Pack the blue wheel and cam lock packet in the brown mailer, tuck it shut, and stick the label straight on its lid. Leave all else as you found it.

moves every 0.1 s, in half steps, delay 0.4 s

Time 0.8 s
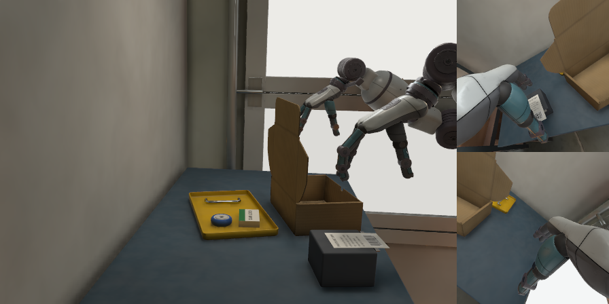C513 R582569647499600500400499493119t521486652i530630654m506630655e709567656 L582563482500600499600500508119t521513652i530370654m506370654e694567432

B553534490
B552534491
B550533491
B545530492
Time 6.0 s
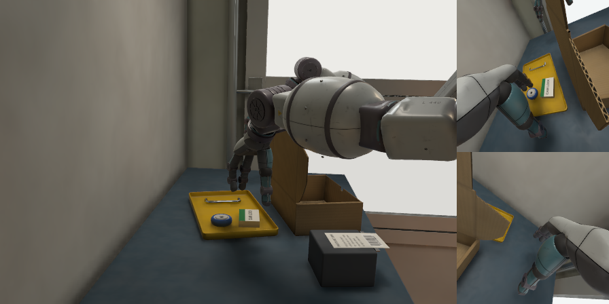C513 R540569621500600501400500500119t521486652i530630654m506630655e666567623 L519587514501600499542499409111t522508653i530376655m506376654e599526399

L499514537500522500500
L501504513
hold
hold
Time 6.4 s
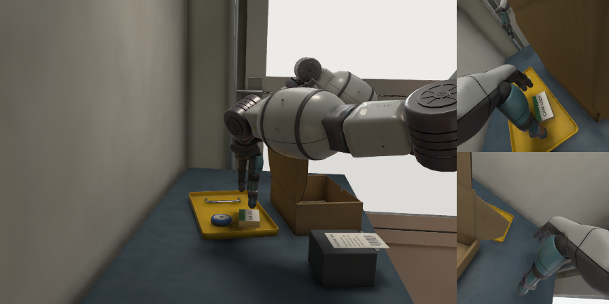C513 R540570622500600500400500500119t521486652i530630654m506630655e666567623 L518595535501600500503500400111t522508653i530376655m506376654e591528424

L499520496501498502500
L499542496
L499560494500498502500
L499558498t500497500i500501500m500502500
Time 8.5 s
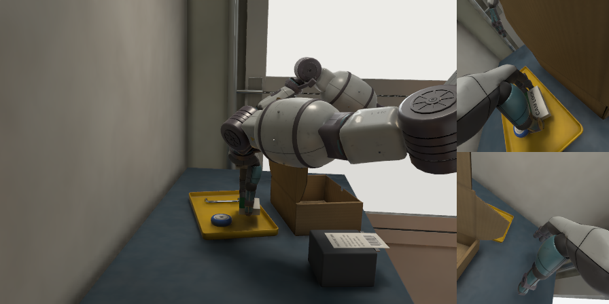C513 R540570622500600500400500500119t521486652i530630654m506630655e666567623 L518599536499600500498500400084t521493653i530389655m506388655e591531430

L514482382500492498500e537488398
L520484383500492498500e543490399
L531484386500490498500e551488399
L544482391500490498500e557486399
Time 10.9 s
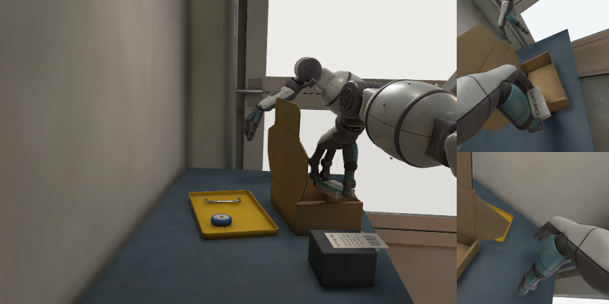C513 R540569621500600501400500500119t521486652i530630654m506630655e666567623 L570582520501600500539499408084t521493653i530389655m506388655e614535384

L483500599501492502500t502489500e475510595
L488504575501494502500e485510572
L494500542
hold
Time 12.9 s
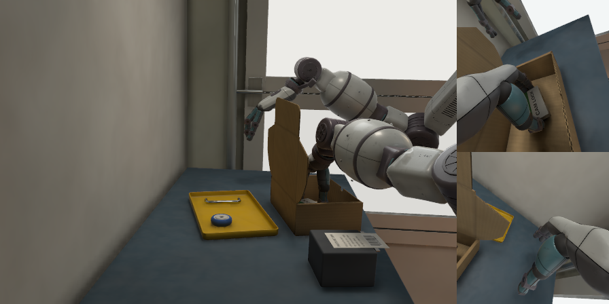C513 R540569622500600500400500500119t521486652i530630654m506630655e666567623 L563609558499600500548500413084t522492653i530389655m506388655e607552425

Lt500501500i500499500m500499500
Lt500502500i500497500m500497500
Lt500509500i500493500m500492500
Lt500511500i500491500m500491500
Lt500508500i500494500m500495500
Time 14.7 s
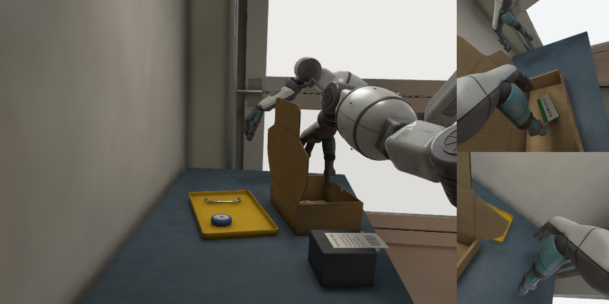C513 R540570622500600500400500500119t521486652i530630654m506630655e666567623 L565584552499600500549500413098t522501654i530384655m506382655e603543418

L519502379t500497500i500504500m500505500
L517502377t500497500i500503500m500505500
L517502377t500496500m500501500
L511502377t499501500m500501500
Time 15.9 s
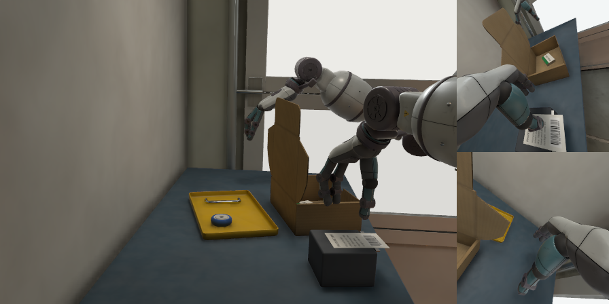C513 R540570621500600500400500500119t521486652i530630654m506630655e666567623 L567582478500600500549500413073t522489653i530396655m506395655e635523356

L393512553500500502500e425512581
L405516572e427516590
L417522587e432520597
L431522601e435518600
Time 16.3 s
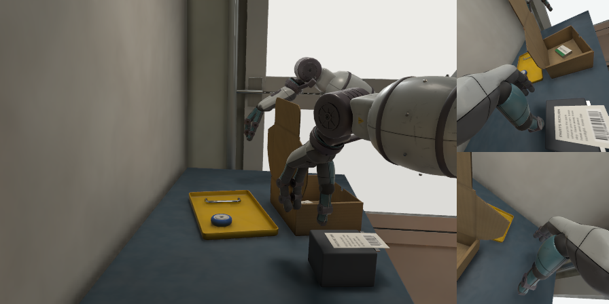C513 R540570621500600500400500500119t521486652i530630654m506630655e666567623 L543583474501600500549500413074t521489653i530396655m506395655e625523363

L441522607e442516603
L449524611500500502500e448516607
L449522611e451512612
L451524612e456508615
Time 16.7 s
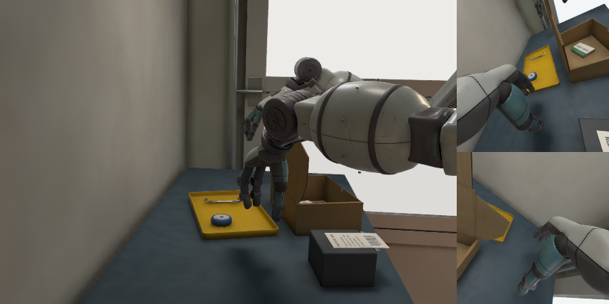C513 R540570621500600501400500500119t521486652i530630654m506630655e666567623 L522587488501600500548500412074t521489653i530395655m506395655e610526381

L451522610e462504616
L456518596e471500604
L470518575e480500584
L484510541
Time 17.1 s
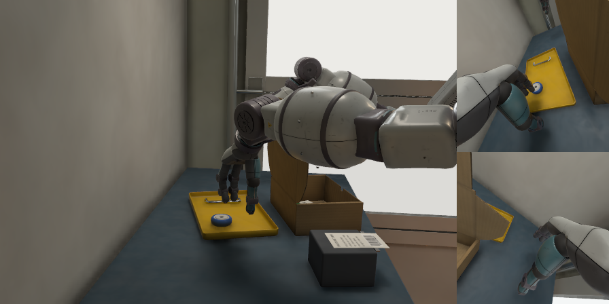C513 R540570621500600501400500500119t521486652i530630654m506630655e666567623 L510591510501600500548499412074t521489653i530395655m506395655e598529404

L494500515
hold
hold
hold
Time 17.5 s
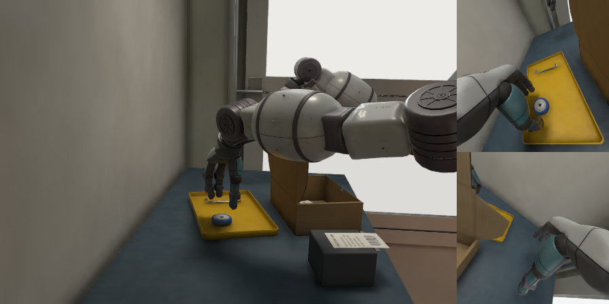C513 R540570622500600500400500500119t521486652i530630654m506630655e666567623 L501596530501600500548499412074t521489653i530395655m506395655e591529427

hold
L501502502
hold
L500500502
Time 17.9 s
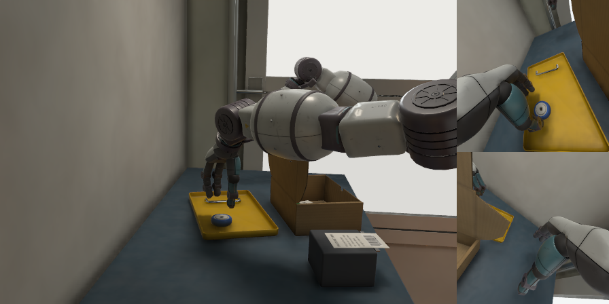C513 R540569621500600500400500500119t521486652i530630654m506630655e666567623 L500596531500600500548500412074t521489653i530395655m506395655e591529429

hold
hold
hold
L500514500i500501500
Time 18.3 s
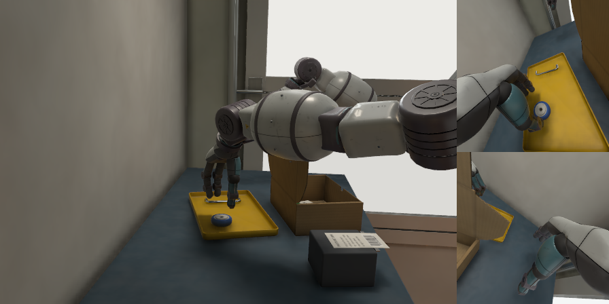C513 R540570622500600500400500500119t521486652i530630654m506630655e666567623 L501596532500600500548500412074t521489653i530395655m506395655e591529429

L500530500
L500546500
L500550500
L500546500
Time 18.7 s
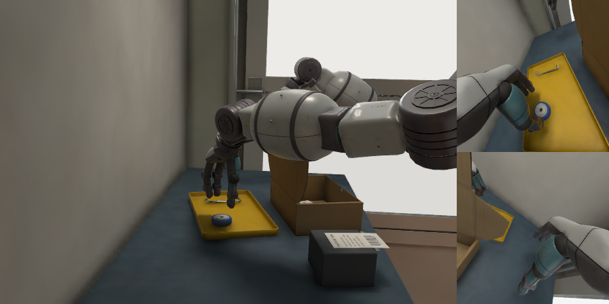C513 R540570622500600500400500500119t521486652i530630654m506630655e666567623 L500596532500600500548500412074t521489653i530395655m506395655e590529429

L500538502502498500500t500498500i500501500m500502500
L500524502t500494500i500505500m500505500
L500518500500500500500t500491500i500508500m500509500
Lt500489500i500510500m500511500
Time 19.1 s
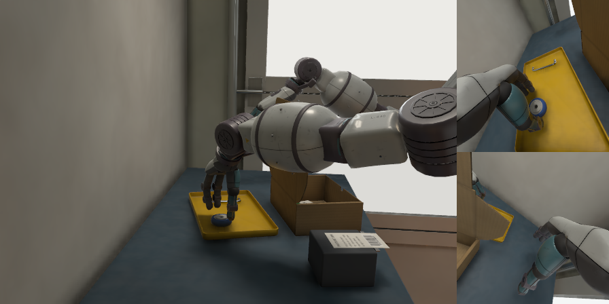C513 R540570621500600500400500500119t521486652i530630654m506630655e666567623 L501605532500600500548499412073t521489653i530396655m506395655e592532432

L500502500t500489500i500511500m500511500
Lt500503500i500511500m500511500
Lt500499500i500501500m500500499
Lt500493499i500501499m500499499
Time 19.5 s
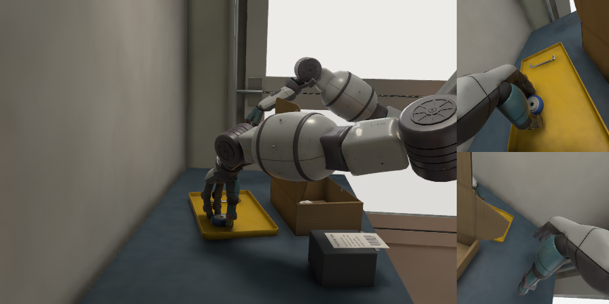C513 R540569621500600500400500500119t521486652i530630654m506630655e666567623 L500610532500600500548500413061t522483653i530402655m506402655e593535434

Lt501485499i500502499m500498499
Li500505499m500502500
Lt501488499i500508499m500506499
Li500509499
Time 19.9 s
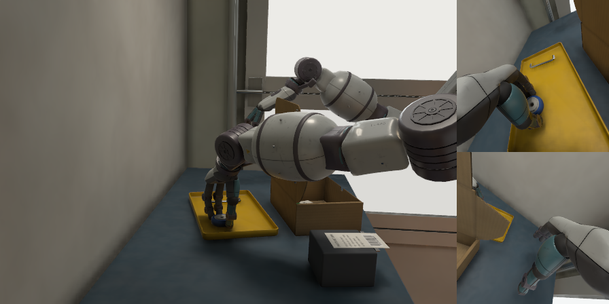C513 R540570622500600500400500500119t521486652i530630654m506630655e666567623 L501610532500600500549500413054t521483653i530408655m506408655e593535434

L499500498
hold
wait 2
L500476500
L502450499e491478477
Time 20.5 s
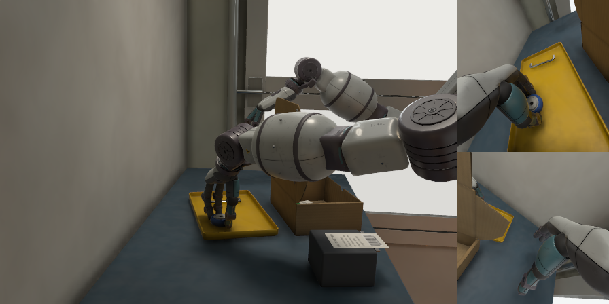C513 R540570622500600500400500500119t521486652i530630654m506630655e666567623 L500610532500600500549500413052t521479653i530407655m506407655e593535434

L505422489e489466460
L513416472500496500500e495468443
L525434438500490500500e509480412
L541460407500488498500
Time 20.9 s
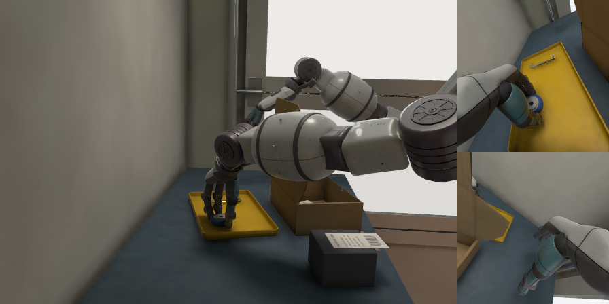C513 R540570622500600500400500500119t521486652i530630654m506630655e666567623 L500609532500600500549500413052t521479653i530407655m506407655e593535433

L548480386500486498500
L549482382500484498500
L548484384500482498500
L548486386500484498500e557490390
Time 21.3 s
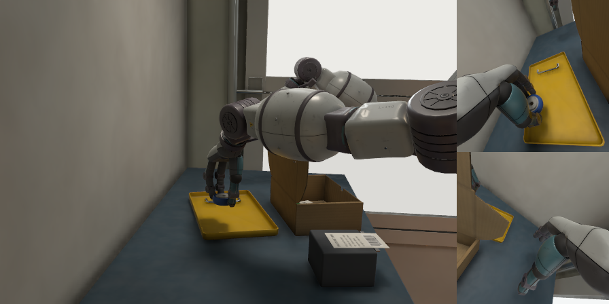C513 R540569622500600500400500500119t521486652i530630654m506630655e666567623 L503593526499600500552501414052t521479653i530407655m506407655e592528420

L548488384499484498500e561484393
L548486384499484498500e565482398
L558488388500482498500e573482402
L568486397500480498500
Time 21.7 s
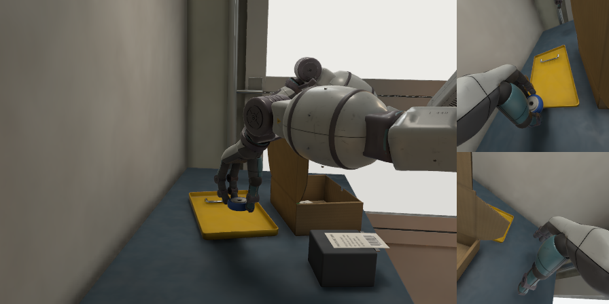C513 R540569621500600500400500500119t521486652i530630654m506630655e666567623 L513589502499600501561501421052t521479653i530407655m506407655e603529395

L588486424499478498500
L607488458499478498500
L617492501498478500500
L615494534498480500500
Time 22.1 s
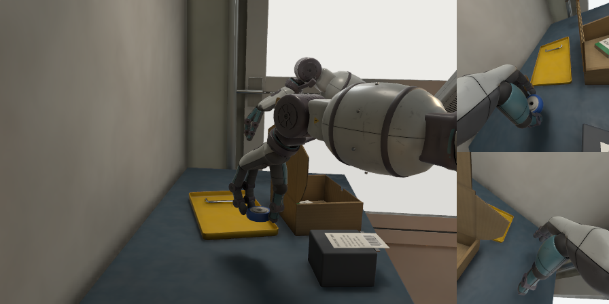C513 R540570622500600500400500500119t521486652i530630654m506630655e666567623 L524586478499600501571501429052t521479653i530407655m506407655e617526373

L612498558499482498500
R496502499498500500500t500501501i500499501m500498500 L605496566499482498500e506536518
R482502488489494502500t500505501i500495501m500495500 L596498579499482498500e489548538
R467504474476488505500t500508501i500492501m500492500 L583498590500482498500e475560560
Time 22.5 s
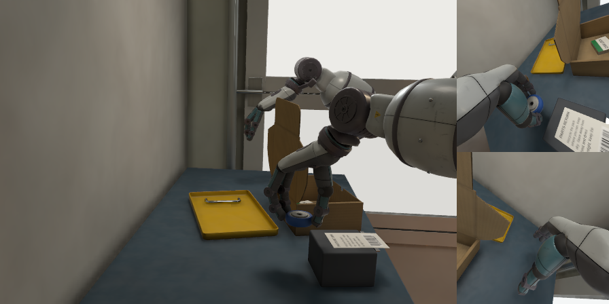C513 R540569621500600500400500500119t521486652i530630654m506630655e666567623 L545583468499600501581501442052t521479653i530407655m506407655e633524358

R452510460466480506500t500511501i500491500m500490500 L561502605499480498500e458574589
R441512453457476508500t500512501i500495499m500489500 L534500617498480500500t501487498i499508499e444574614
R434512449453476509500i500497498m500495500 L505500625498482500500e435566633
R435516445453476509500i500501499m500495500 L484504626499482498500e436556639
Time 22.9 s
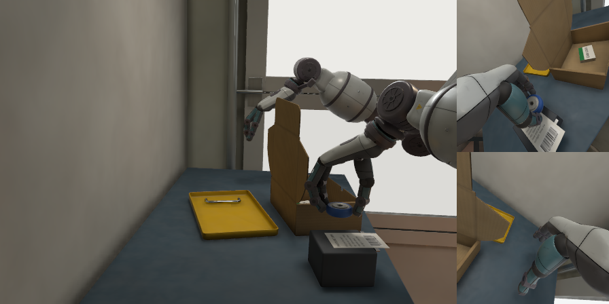C513 R538569620499600497400499498119t521487652i530627655m506628654e665567622 L567582481499600500589501454052t521479653i530407655m506407655e635532361

R438518440461480509500t500497498i500498499m500497500 L471502623500482500500e440542640
R445518436470484507500t500498499i500497500 L466502617500484500500e448530633
R463518440483492504500t500501500i500499500m500499500 L470500600500488500500e460520616
R478514454494498501500t500509501i500496501m500497500 L475498578500490502500e473512588
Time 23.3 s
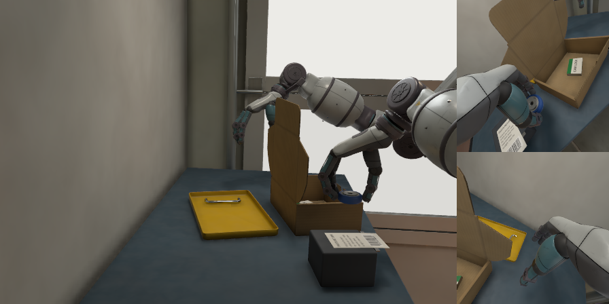C513 R527571609497595468402491483093t521502655i530616655m506616654e655568615 L576582505499600500594501467052t521479653i530407655m506407655e625547383

R492508473t500501500i500501500m500499500 L488500542e486506548
Rt500504500i500496500m500498500 L497500514e497502514
Rt500497499i500501499m500501500 Le500500498
R500498500 L500498498502500500500
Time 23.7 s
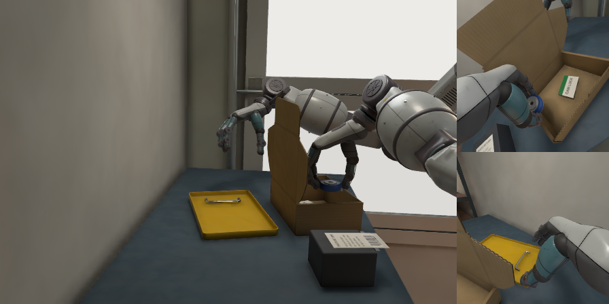C513 R515575596498585447405482474092t521501653i530614655m506614654e644568606 L569582529501600500598499478052t521479653i530407655m506407655e614554411

L500504500
L498526501
L498550501
L500576500500500498500e524520493
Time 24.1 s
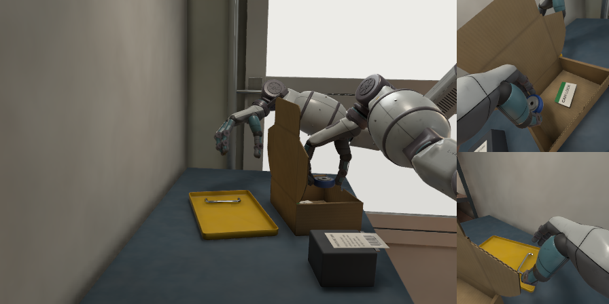C513 R514576592498585447405482475086t521506654i530612655m506612654e643569604 L567582535499600500598500481052t522479653i530407655m506407655e612555418

L500588500e527522492
L500590500e528524494
L502582500e526522496
L500554500e517514498
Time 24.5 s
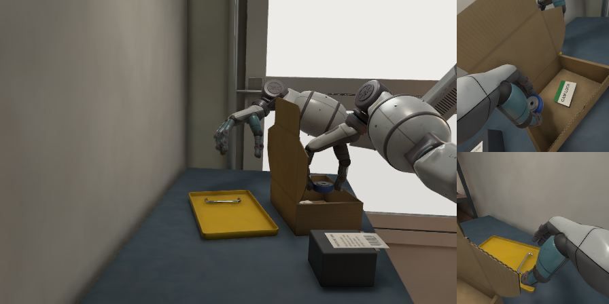C513 R514576593498585447405482475089t521503653i530613654m506613654e643569604 L567588535500600500598500481052t522479653i530407655m506407655e614557417

L500530500t501491499i500506499m500504499e509508498
L500514500t500497500i500502500m500501500
L500508498t500501500i500499500m500499500
L500504500
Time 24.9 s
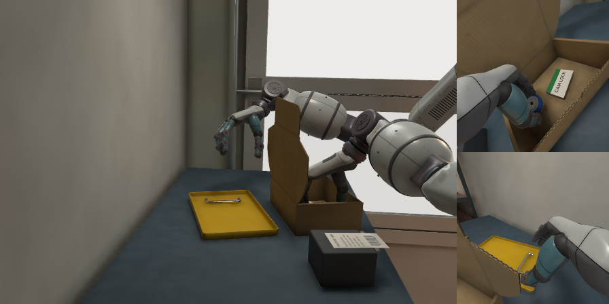C513 R514576592498585447405482475090t521503653i530613654m506613654e643569604 L567606535501600500598499481052t522479653i530407655m506407655e620562416

L500506500i500499500m500499500
L500508500t500501500i500499500m500499500
L500510500t500503500i500496500m500496500
L500516498t500507500i500491500m500491500
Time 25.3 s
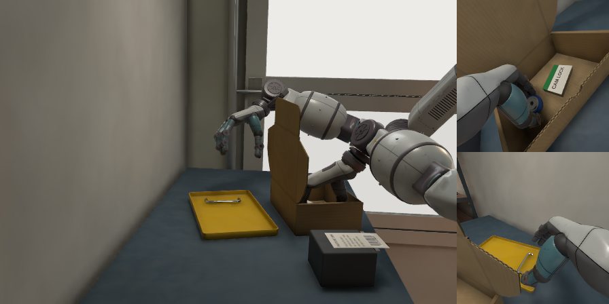C513 R514576592498585447405482475090t521503653i530613654m506613654e643569604 L567610535500600500598500481054t521480653i530406655m506407655e621563416

L500518498i500489500m500489500
Lt500507500i500489500m500490500
Lt500507500i500490500m501492500
L499518498t500507500
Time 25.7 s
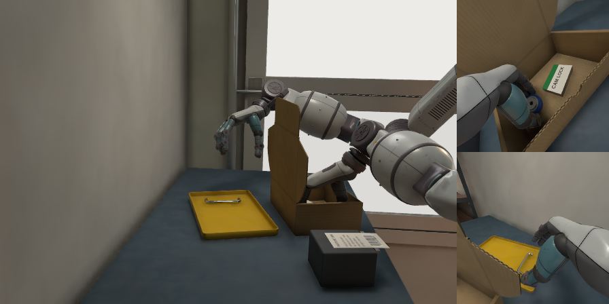C513 R514576592498585447405482475090t521503653i530613654m506613654e643569604 L567611535500600501598500481056t521482653i530405655m505406654e621563416

hold
L499518498t500506500m500498501
hold
R500500500 Li501494500m500499501
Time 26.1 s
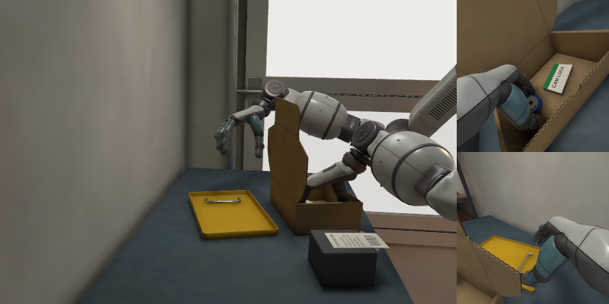C513 R515576592498585447405482475090t521503653i530613654m506613654e643569604 L567611535500600501598500481067t521485653i530399654m506397654e621563416

R508498500 L500516498m500499502
R521498499500500502500 Lt500501500i500501500m500501501
R533498500 Lt500496500i500504500
R544498498 Lt500490500i499508500m500501500
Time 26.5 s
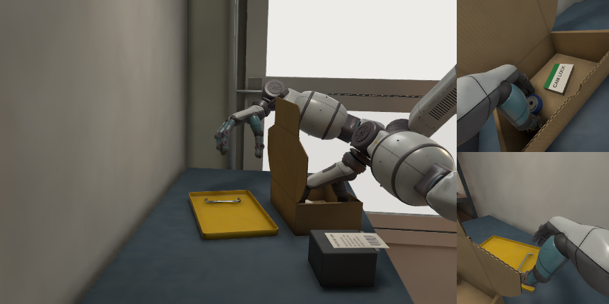C513 R515576592498585447405482475090t521503653i530613654m506613654e643569604 L567611535500600501598501481070t521486653i530397654m506395654e621563416

R546500497 Lt501486499i500509500m500503500
R547502495498500500500
R544502490t501499500 Lt501490500i500507500m500504500
R540502481 Lt500497500i500506500
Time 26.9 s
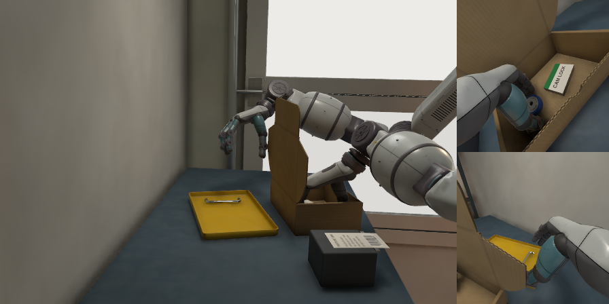C513 R519576592497585447405482475089t521503653i530613654m506613654e647571604 L567611535499600501598501481072t521488653i530395654m506396654e621563416

R536502470t503497500e533518483 Lt500500501i500504500
R532502462e528518478 Lt500502500i500502500
R522502458t504497500 Lt500503500m500500501
R517502457t505497500 Lt500504500i500501500
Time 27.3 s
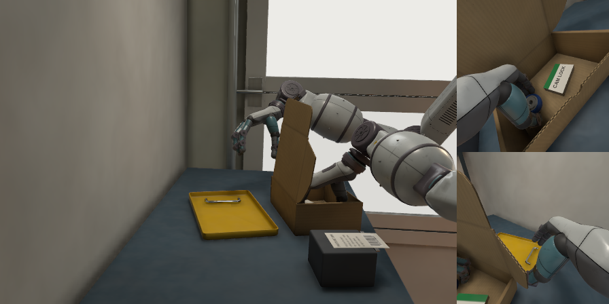C513 R529576591497585447405481475088t519505653i530613654m506613654e657575605 L567611535499600501598501481061t522479653i530398654m506398654e621563416

R509502461
R505500468t505497501 Lt500504500i500500501m500499500
R503500480
Lt500505501i500499500
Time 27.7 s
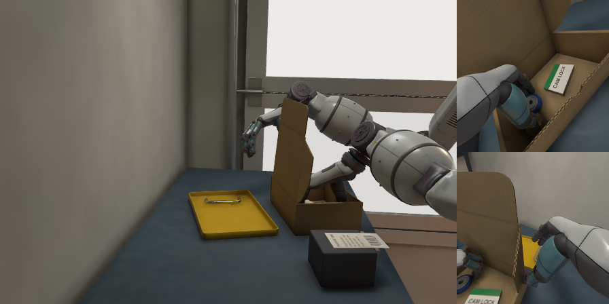C513 R536576584497585447405481475089t519503653i530613654m506613654e663578601 L567611535500600501598501481060t522480653i530399654m506400654e621563416

Rt505498500
Rt505499500
R497502503
R497502520
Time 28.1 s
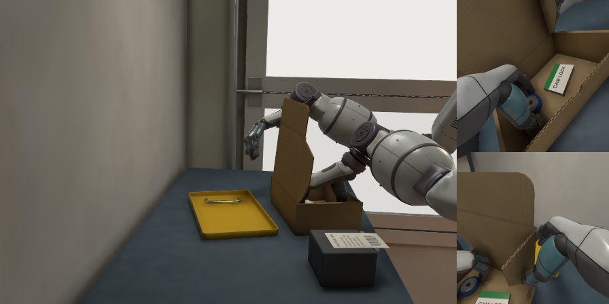C513 R537576578498585447405481474090t520502654i530613654m506613654e665580599 L567611535499600501598501481061t522481653i530400655m506399654e622563416

R493502539 L503510497m500499501
R477500560t503500499 L507486498t500505500i500499500m499498501
R465490570503502503500 L511454496t499506500i500498500m499498501
R476450556518502512500t499501499e478478532 L513414497t500505500i500497500m500498500e476478498
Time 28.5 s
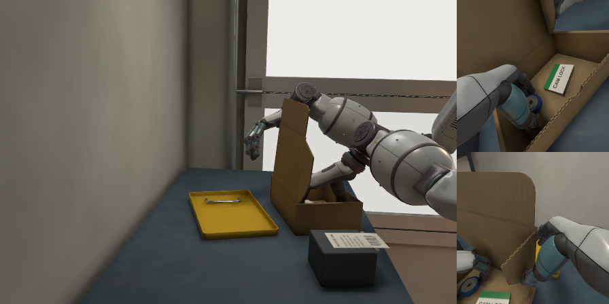C513 R537576578498585447405481474091t522502654i530613654m506613654e665580599 L567611535500600501598500481062t522481653i530399654m506399654e621563416

R502414533532502520500t497501500e500482533 L518394492t500503500m500498500e470472497
R521392517541504526500t496501500e514484536 L525394471504498501500e483474477
R527390508542504529500e518484537 L531410448508496502500e502480449
R529396490539504528500e516488528 L531444415512496503500e532488409
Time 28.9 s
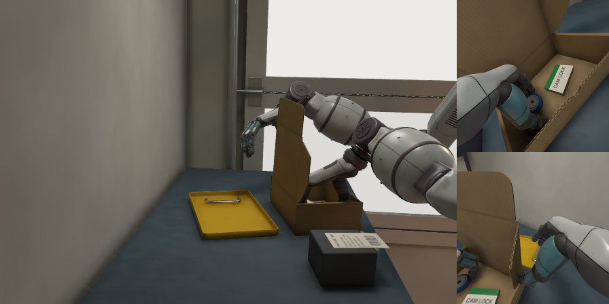C513 R533576589497585447405481475091t525502653i530613654m506613654e661577604 L568607535500600501598500481067t522485653i530398654m506397655e621563416

R526410469533506524500e511494515 L528474390516494504500e563490375
R520448433521506517500e506512485 L527492377520492503500e583484357
R515484401508506510500e502526455 L521492378522492503500t500502500i500499500m500499500e592470355
R513506386501508506500e503536437 L497490382523492506500t500505500i500495500m500495500e592456364
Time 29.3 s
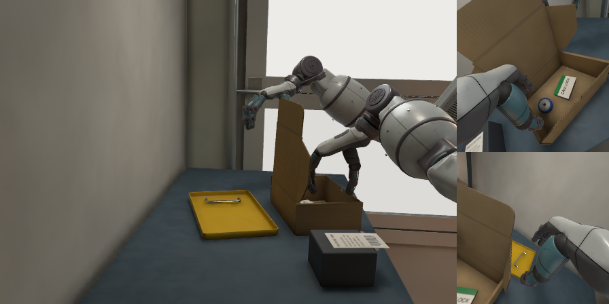C513 R535555595480594472409472471090t522503653i530613654m506613654e662573612 L573585529499600504598502482072t521488653i530396654m506396655e618557410

R513510386499508506500e504536431 L466488393525492506500t500508500i500492500m500492500e582446380
R512522390497508505500e510538424 L430490424526492504500t500507500i500493500m500492500e552454420
R511530394497508505500e517538422 L400490453523492506500t500505500e519470461
R507530411499506504500e519532428 L385490475521492505500m500498500e496484489
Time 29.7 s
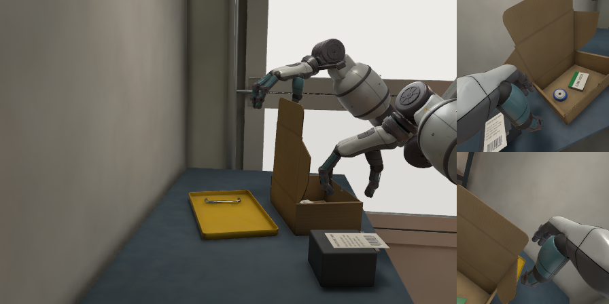C513 R539543583466593488412464470090t521503653i530613654m506613654e664575609 L578581506495598517599507488073t521488653i530395654m506396655e633554382

R506526432499506504500e516524442 L381492482521492505500i500499500e486494505
R505516462e512512468 L382492486521492505500e480500514
R503508486 L386496493519492507500e474506523
L401496519515494506500
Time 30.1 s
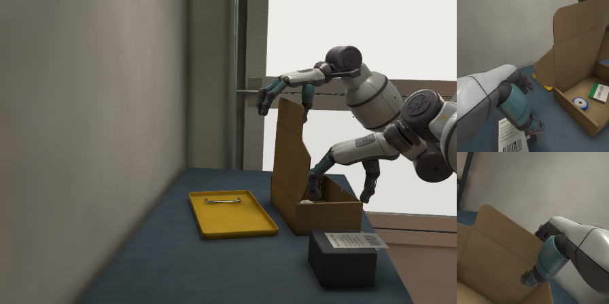C513 R541546560462592489412460476090t521503653i530613654m506613654e666583593 L565578489490593534599513495089t521496653i530388655m506387655e645544364

L423510545509496504500
L451516558505496503500
L475514554
L492508533
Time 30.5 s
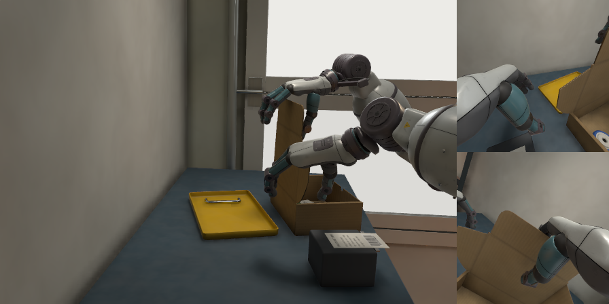C513 R542549550460591490412458478090t521503653i530613654m506613654e668586586 L540576487485587547599516502090t521498653i530387655m506387655e640543366

hold
hold
hold
hold
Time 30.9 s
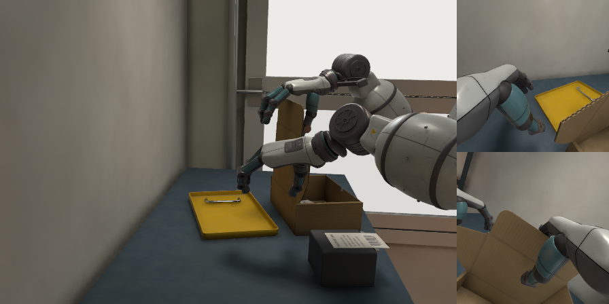C513 R542550550460591490412459478090t521503653i530613654m506613654e668586586 L528578497482584551598518505090t521498653i530387655m506387655e633549377

hold
R500502502
hold
R500502500 L500502500
